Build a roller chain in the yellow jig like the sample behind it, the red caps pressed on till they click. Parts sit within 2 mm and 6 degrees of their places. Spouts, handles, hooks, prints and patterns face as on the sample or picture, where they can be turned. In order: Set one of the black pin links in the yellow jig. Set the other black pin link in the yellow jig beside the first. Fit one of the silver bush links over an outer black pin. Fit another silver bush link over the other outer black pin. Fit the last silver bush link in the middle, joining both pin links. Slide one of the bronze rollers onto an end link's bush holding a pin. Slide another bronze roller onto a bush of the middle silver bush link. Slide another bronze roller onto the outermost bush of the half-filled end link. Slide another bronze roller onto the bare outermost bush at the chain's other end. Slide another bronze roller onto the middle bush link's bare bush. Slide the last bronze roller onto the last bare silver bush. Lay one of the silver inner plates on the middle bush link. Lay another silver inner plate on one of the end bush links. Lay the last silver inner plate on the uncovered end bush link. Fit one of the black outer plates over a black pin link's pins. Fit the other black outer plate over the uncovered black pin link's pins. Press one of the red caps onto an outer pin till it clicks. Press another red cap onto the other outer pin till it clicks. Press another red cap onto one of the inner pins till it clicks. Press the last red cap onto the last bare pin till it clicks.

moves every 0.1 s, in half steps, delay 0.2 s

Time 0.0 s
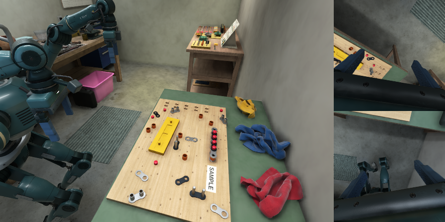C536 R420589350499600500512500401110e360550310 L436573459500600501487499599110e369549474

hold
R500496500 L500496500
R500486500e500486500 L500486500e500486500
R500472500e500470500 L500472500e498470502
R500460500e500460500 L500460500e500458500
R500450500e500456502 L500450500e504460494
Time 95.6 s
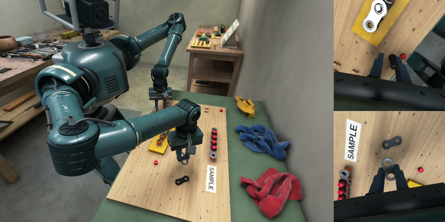C536 R511629359500600499403500475023e457562308 L490635436499600500401499489027e512539495

R441486585500538502500 L485516523500476500500
R446492579500538500500e529482526 L487518519500474500500
R454500567500538500500e527484525 L491518513500474500500
R465506552502538500500e525488527 L492516508500476500500
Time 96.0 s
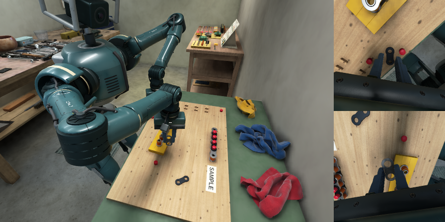C536 R499627377500600499400500503023e462558313 L487638441499600500404499471027e512540497

R476512535502538502500e519498519 L496514506500476500500
R485516523500536500500 L498512504500478500500
R493516512500524500500 L500512502500486500500
R498514504 L500512500
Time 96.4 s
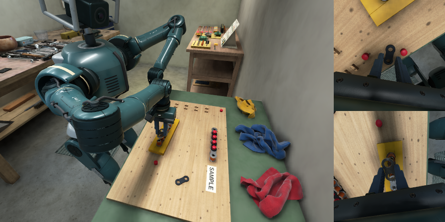C536 R493629385500600499405500530023e467557317 L486642442499600500411500454027e513542497

R500508500 L500508500
hold
R500500500
L500500500
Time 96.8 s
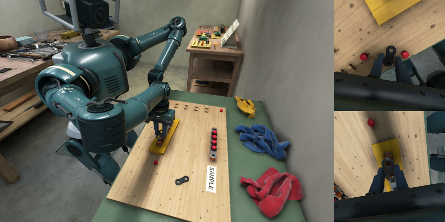C536 R493631386500600499406500534023e467558317 L486643442499600500412500452027e514543496

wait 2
R500504498 L500504500
R498508498 L500506498e501498488
R498516500 L500510498
R500522500 L500510500
R500520500 L500510502e504516502
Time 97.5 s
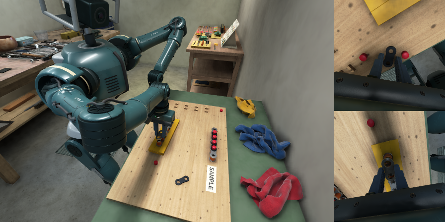C536 R492632386500600499406500534023e468559317 L486644442499600500412500452027e514543494

R500512500 L500508500e506518506
R500508500 Le504514504
R500510500
R500508500
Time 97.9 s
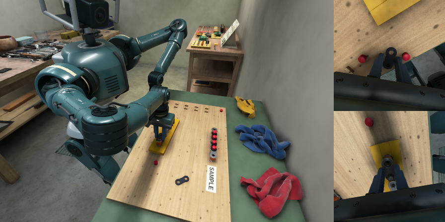C536 R492636386500600499406500533023e468560317 L485646442499600501412500452027e515546495

L500502500500500500500
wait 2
R500502500500498500510 L500502500500500500473
R500502500500498500507
R500500500500500500500
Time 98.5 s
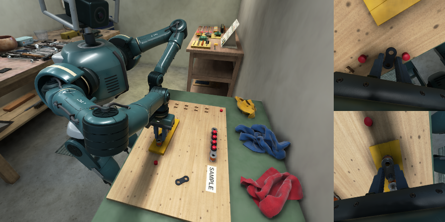C536 R492636386500600499406500533025e468561318 L485646442500600501412500452027e515546495

hold
R500492500500502500500 L500496500500504500500
R502480500500504500500 L500484500500510500500
R509472481500512500500 L505466490500518500500
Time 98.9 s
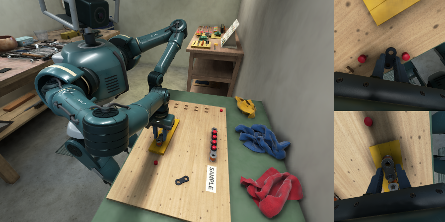C536 R492636386500600499406500533030e468561317 L485646442499600501412500452020e515546495

R523472451500524500500 L513452473500528500500
R536482424500532500500 L521448451500534500500
R543498410500534500500 L532454432500536500500
R547510403500534500503 L538460420500536500500
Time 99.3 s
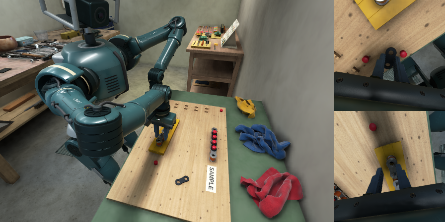C536 R496631379500600499410500544030e462559312 L487638438500600501406500467020e513541494

R547518403500534500500 L539462416500536500500
R545522405500534500500 L538464418500536500500
R541524414500534500500e477510485 L534466426500536500500
R536526426498534500500e485508491 L527478440500536500500
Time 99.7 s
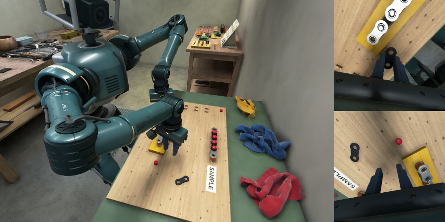C536 R505633359499600500425499566033e453563306 L495629421499600501400500493020e514540484

R529526440498534498500e492510494 L522494455500536500500
R522526459500534498500e496510496 L514510471498534500500
R515526473500534500500 L507520486498534500500
R507522486500526500500 L502524496500528500500
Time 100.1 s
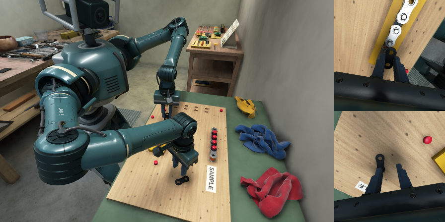C536 R512639344499600500443500582033e451565305 L501626410499600501402499519020e514543477

R504516496500512500500 L502518500500514500500
R500510500 L500510500
R500506500 L500504500
R500502500 L500502500
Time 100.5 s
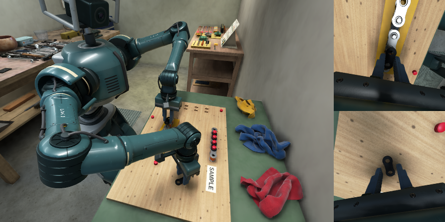C536 R514643342499600500456500590033e452566305 L501630409499600501406499534020e516546476

hold
hold
R500502500498502500500 L500502502
R500506498 L500504502500500498500
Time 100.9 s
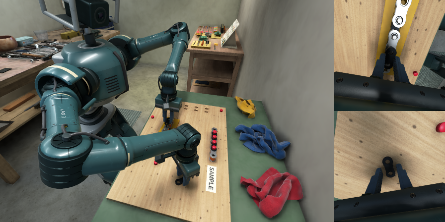C536 R514644342499600500456500590033e452566305 L501631408499600501406499534020e516546476

R498510498 L500506500
R500510498 L500508500
R500510500 L500510500
R500508502 L500512500
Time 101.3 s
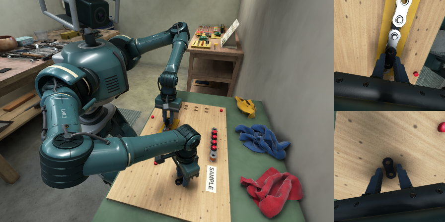C536 R514645341499600499457500590033e452567305 L501632409500600501406500534020e516547476

L500516500
R500502500 L498516500
L500510500
hold
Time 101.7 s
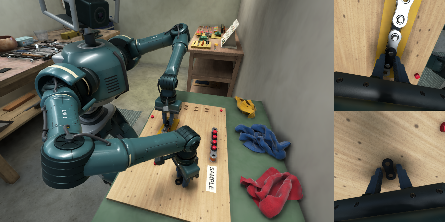C536 R514646341499600499457500590033e453567305 L501635409500600501406500534020e516548475

hold
R500502500500500500467 L500502500500500500510
L500502500500500500507
hold
L500500500
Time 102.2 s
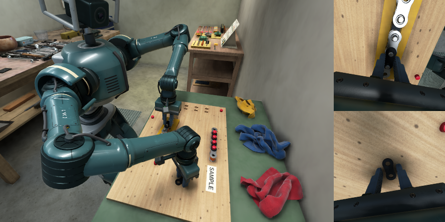C536 R514646342499600499457500590024e453567305 L501635409500600501406500534028e516549475

hold
hold
R500496500500498500500 L500492500e496490500
R498484502500492500500 L500480500e494482504
R493468518500484500500 L498458508
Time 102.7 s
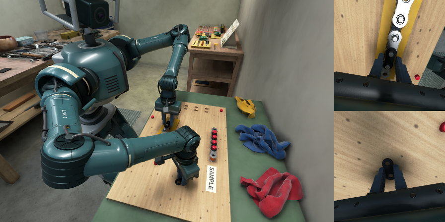C536 R514646342499600499457500590020e453567305 L501635409500600501406500534027e516548475

R486456543500478500500 L497432520
R478454565500474500500 L496424544
R472458580500472500500 L494436572
R469464590500472500500 L491456595
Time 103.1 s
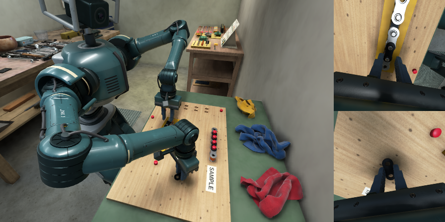C536 R512639348499600499446500584020e453564305 L501625412500600501406500534027e514541482

R467470594500472502500e533476524 L490478607e478488609
R467472594500472502500e538474530 L490504607e476502607
R467472594502470500500 L490528605e475518601
R469478590502472500500 L491552591e480532583
